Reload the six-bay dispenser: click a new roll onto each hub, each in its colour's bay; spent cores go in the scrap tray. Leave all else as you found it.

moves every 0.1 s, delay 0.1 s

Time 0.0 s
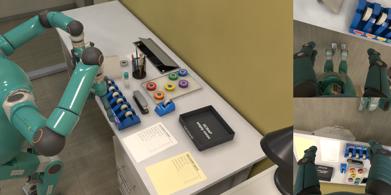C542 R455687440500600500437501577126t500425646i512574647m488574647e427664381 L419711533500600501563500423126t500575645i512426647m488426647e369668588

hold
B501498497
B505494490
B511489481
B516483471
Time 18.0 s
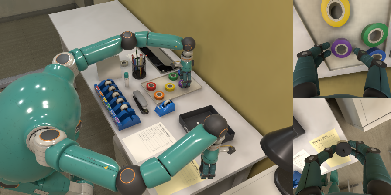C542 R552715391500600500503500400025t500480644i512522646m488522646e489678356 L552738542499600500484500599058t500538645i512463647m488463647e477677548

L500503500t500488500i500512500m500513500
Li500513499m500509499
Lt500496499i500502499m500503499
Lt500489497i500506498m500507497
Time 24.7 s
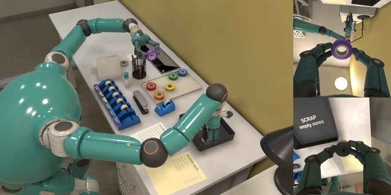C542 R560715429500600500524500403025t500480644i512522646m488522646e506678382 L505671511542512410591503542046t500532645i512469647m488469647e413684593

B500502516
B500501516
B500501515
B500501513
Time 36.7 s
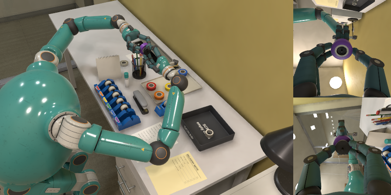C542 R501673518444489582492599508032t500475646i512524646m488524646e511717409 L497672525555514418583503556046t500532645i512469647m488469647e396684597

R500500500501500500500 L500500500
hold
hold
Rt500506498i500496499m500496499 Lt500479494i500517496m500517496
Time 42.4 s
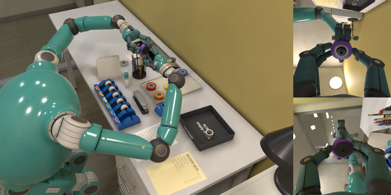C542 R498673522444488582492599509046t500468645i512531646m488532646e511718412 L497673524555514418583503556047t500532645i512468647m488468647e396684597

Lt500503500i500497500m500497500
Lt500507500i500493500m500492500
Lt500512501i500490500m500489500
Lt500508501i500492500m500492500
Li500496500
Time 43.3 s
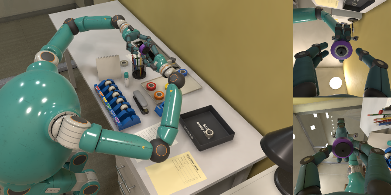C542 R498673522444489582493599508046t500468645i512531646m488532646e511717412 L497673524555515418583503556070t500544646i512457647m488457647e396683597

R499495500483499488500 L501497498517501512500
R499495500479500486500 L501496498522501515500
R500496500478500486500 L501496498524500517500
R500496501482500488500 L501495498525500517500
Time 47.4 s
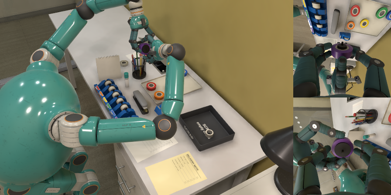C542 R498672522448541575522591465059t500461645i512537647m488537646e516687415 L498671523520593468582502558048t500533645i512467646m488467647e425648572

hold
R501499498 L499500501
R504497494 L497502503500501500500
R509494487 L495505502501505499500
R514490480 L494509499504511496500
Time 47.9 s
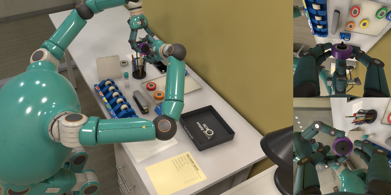C542 R499671520448541575522591465059t500461645i512538647m488538646e516687415 L497672524520593468583502556048t500533645i512467646m488467647e424648573

R518487475 L493514493508520493500
R519487473 L493518485511529491500
R517489475t500505500i500495500m500495500e499491486 L493519480512534490500
R513490481 L493520478513537490500
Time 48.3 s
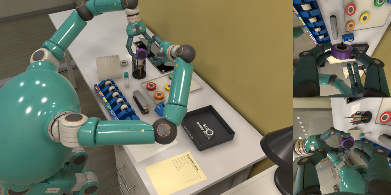C542 R507665509448541575522591465059t500461645i512537647m488538646e516685409 L494678519520594473596486524048t500533645i512467646m488467647e424651575

R508494488t500505500i500495500m500495500 L493520478513537490500
R504497495t500503500 L493520478513538491500e509504495
Rt500510498i500492499m500492499 L493520479513538492500e510503493
Rt500504500i500497500m500497500 L493519478513538493500e513504491
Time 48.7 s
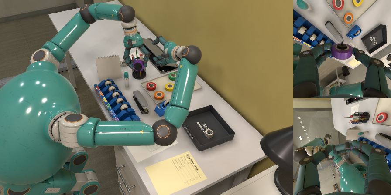C542 R510663505448541575522591465049t500467645i512532647m488533646e515683405 L491687510520596481590474464048t500533645i512467646m488467647e428653573

Rt500499500i500501500m500501500 L493519478513538494500e514505490
Rt500495501 L493518478513538495500e514504489
L493519479513538495500
L493518479513539496500
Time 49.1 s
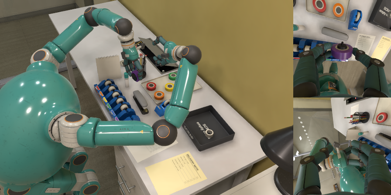C542 R510663505448541575522591465046t500468645i512531646m488531646e515683405 L488696501520597489552480417048t500533645i512467646m488467647e434655569

R497503504 L493518479513538497500
R493506510 L493518478513538498500
R490509514501500500500 L493518478513539499500
R489510516 L493518479513539500500e515503480
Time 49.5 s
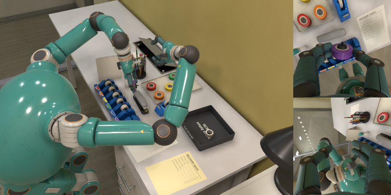C542 R508665508448541575522591465048t500467645i512532646m488532646e515683406 L484704491520598497496498400048t500533645i512467646m488467647e441658562

R491508512 L493518479513538500500e514502479
R496504506500500501500 L493517478513539501500e515504477
L493517478512538502500e514504476
L493518479512537502500
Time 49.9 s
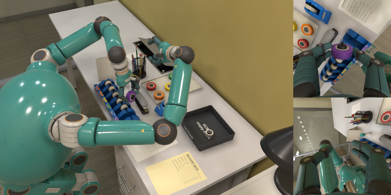C542 R505668512447540575521592466048t500467645i512532646m488532646e516685408 L481712482519598506441516421048t500533645i512467646m488467647e448660552

L493519483510531502500
L496521488507521502500
L498521493504512502500
L499516498
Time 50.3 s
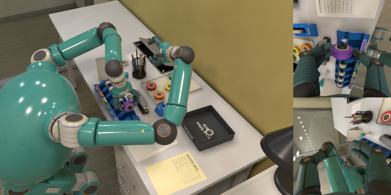C542 R505668512447540575521592466048t500467645i512532646m488532646e516686408 L479720476520597511415523453048t500533645i512467646m488467647e453663544

L499509500500501500500
L500503500
hold
hold
hold
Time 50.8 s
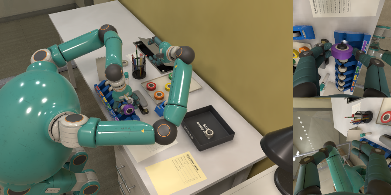C542 R505668512447540575521592466048t500467645i512532646m488532646e516686408 L479724475520597511413523455048t500533645i512467646m488467647e454665543

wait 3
L500503500
L501507499500499500500
L501511499
L500512500501499499500
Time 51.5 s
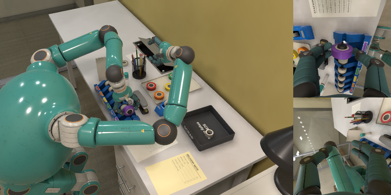C542 R505668512447540575521592466048t500467645i512532646m488532646e516686408 L479726475519597511414523455048t500533645i512467646m488467647e454666543

L500513500
L500512500
L500511500
L500511500
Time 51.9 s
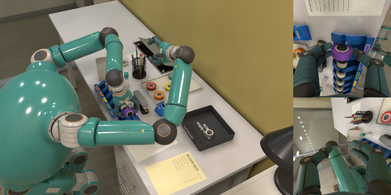C542 R505668512447540575521592466048t500467645i512532646m488532646e516686408 L479731475521597512414524454048t500533645i512468646m488467647e455669543

L500506500
R499500500
hold
hold
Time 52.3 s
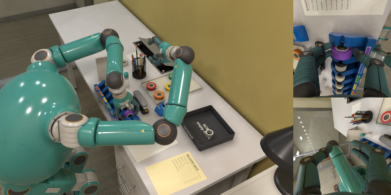C542 R505668512447540575521592466048t500467645i512532646m488532646e516686408 L479733475520597512414524454048t500532645i512467646m488467647e455670543

Lt500490498i500508499m500509498
Lt500497500i500503500m500503500
Lt500501500i500499500m500499500
Lt500502500i500498500m500498500
Lt500503500i500497500m500497500
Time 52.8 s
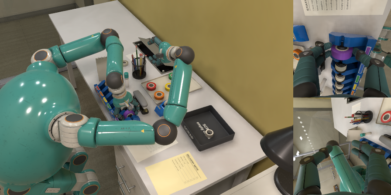C542 R505668512447540575521592466048t500467645i512532646m488532646e516686408 L479733475520597512414524454051t500534646i512466647m488466647e455670543

Lt500503500i500497500m500497500
hold
hold
L500499500t500501500
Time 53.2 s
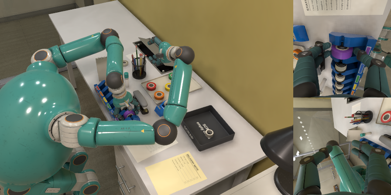C542 R505668512447540575521592466048t500467645i512532646m488532646e516686408 L479733475520597512414524454057t500537646i512464647m488463647e455670543

L500496500
L499492500
L497484501
L495477504t500496500i500504500m500504500
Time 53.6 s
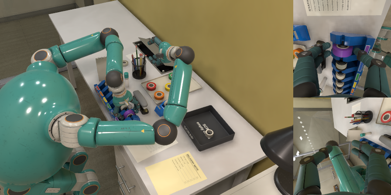C542 R505668512447540575521592466048t500467645i512532646m488532646e516686408 L479731475520597512414524454057t500538646i512463647m488463647e455669543

L489477510501500498500t500495500i500505500m500505500
L484482516502501496500t500495500i500505500m500505500
L482491520503501494500t500497499m500503499
L483501520503501494500t500492499i500506499m500506499e490491514
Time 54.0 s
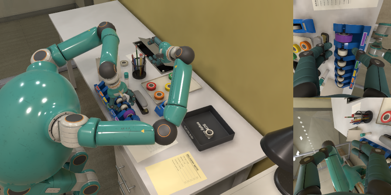C542 R505668512447540575521592466048t500467645i512532646m488532646e516686408 L473722481525596514415528455049t500533646i512468647m488467647e452664547

L489505514t500499500i500501500m500501500
L496505508501500499500
hold
L500501501
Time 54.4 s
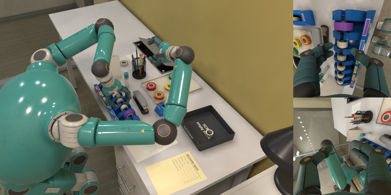C542 R505668512447540575521592466048t500467645i512532646m488532646e516686408 L470723486529594516416533457044t500531645i512470647m488469647e449662552

Lt500501500
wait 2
L502505500
L503511501
L504517503
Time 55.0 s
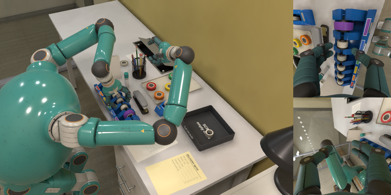C542 R505668512447540575521592466048t500467645i512532646m488532646e516686408 L470724486529594516416533457046t500532645i512469647m488469647e449662552

L505520503
L504516502
L503509501t500496500i500504500m500504500
L502505501t500488500i500512500m500512500
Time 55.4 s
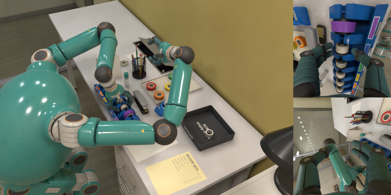C542 R505668512447540575521592466048t500467645i512532646m488532646e516686408 L472732487529594516416533457046t500532645i512469647m488469647e450667553

Lt500488500i500512500m500512500
L500501500t500488500i500512500m500512500
Lt500497498i500502498m500504498
Lt500490496i500507497m500508497
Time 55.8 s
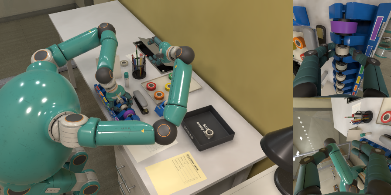C542 R505668512447540575521592466048t500467645i512532646m488532646e516686408 L472733488529594516416534457032t500525647i512476648m488475648e450668553

Lt500484493i500512495m500513495
Lt500483493m500514495
Lt500482494i500514496m500516495
hold
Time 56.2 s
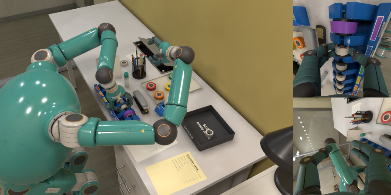C542 R505668512447540575521592466048t500467645i512532646m488532646e516686408 L472733488529594516416534457031t500524645i512476647m488475647e450668553

Lt500483494
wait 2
L500497500
L500492500
L500482501500499500500
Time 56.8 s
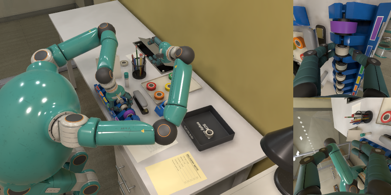C542 R505668512447540575521592466048t500467645i512532646m488532646e516686408 L472733487529594516416533457031t500524645i512477647m488475647e450668553

L501474502499497500500
L503472506495489499500
L505474511490480498500
L506478516486471497500
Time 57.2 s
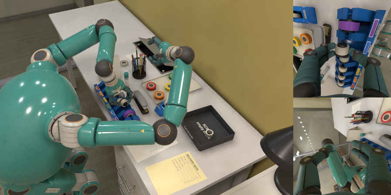C542 R505668512447540575521592466048t500467645i512532646m488532646e516686408 L473723489529595515420532450031t500524645i512477647m488475647e448663555

L507482519484465497500e481495525
L508484520484463497500e481496523
L508484520483463498500e480498523
L508483520483462499500
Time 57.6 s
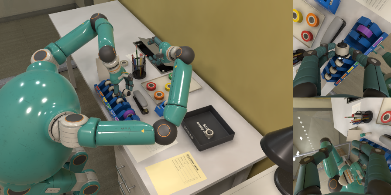C542 R505668512447540575521592466048t500467645i512532646m488532646e516686408 L476714496528596507456519412031t500524645i512477647m488475647e440661565

L508483521483462500500
L508483520483462502500
L508483520484463502500
L508482520484462503500
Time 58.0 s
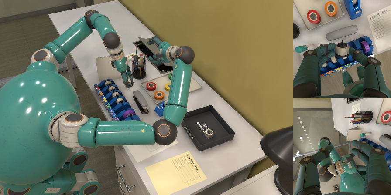C542 R505668512447540575521592466048t500467645i512532646m488532646e516686408 L479707505526596497512493401031t500524645i512477647m488475647e431661574

L507482520484462504500e482495512
L507482520484463505500e482493510
L508481520484463506500
L508481520484463507500
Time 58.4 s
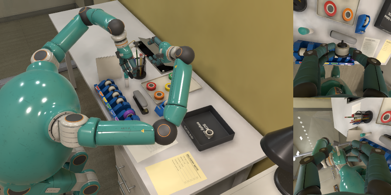C542 R505668512447540575521592466048t500467645i512532646m488532646e516686408 L483699513525596488564474428031t500524645i512477647m488475647e424659579

L507480520484462508500
L507480520485462509500
L507480520485463510500
L507480520485463511500
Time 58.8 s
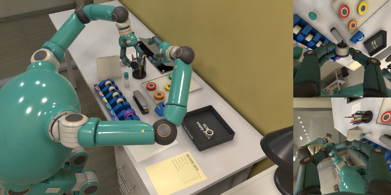C542 R505668512447540575521592466048t500467645i512532646m488532646e516686408 L486690522524595479594472482031t500524645i512477647m488475647e419658582

L507480520485464512500e492493501
L508480517486467511500
L509480512488470510500
L512482500492479508500
